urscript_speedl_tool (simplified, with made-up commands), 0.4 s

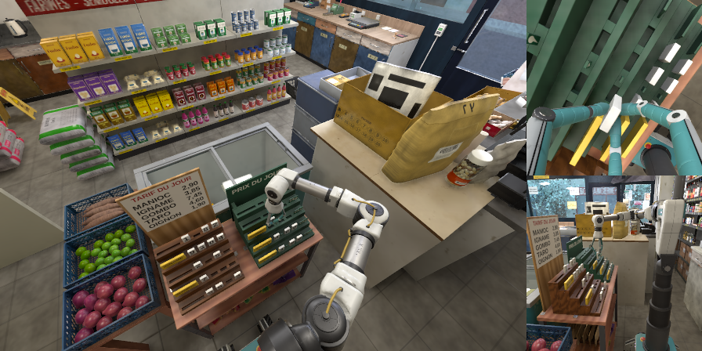R 42 988 540, -3 100 4, 51 5 -86, 10, tips 0 -13 200, 9 6 200, -8 6 200. Base. Camera 1180, 0 76 65, 100 0 0

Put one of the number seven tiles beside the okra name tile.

speedl(in_tool([0.001, -0.001, 0.052, 0.00, 0.00, 0.00]), a=5)
rq_move(255)
set_thumb([0.000, 0.000, 0.000])
set_index([0.000, 0.000, 0.000])
set_middle([0.000, 0.000, 0.000])
set_base([0.000, 0.000, 0.000])
